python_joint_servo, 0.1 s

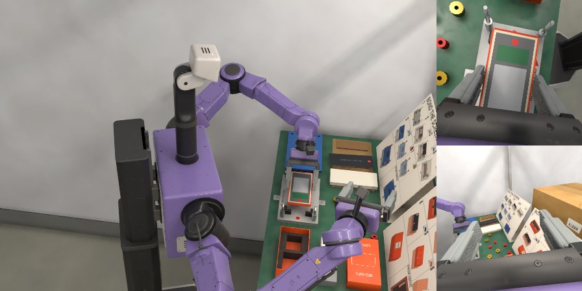R joints 119 98 101 103 130 69 -65, 450 -377 422, 64 76 -7, 76 -63 15, 94. L joints 114 46 67 108 111 74 -82, 443 73 71, -18 -48 -86, -94 34 0, 78. Torso joints 565. Base. Camera -98 -1337 1325, 14 79 -59, 98 -18 0
right.servo_j([2.074, 1.705, 1.768, 1.794, 2.262, 1.210, -1.141])
right.gripper.move(0.094)
left.servo_j([1.996, 0.802, 1.163, 1.885, 1.930, 1.299, -1.436])
left.gripper.move(0.078)
torso.move(0.565)
base.move(0.000, 0.000, 0.000)

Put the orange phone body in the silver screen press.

right.servo_j([2.074, 1.706, 1.768, 1.794, 2.263, 1.210, -1.142])
left.servo_j([1.980, 0.805, 1.155, 1.892, 1.921, 1.274, -1.430])
left.gripper.move(0.068)
base.move(0.000, 0.000, -0.001)
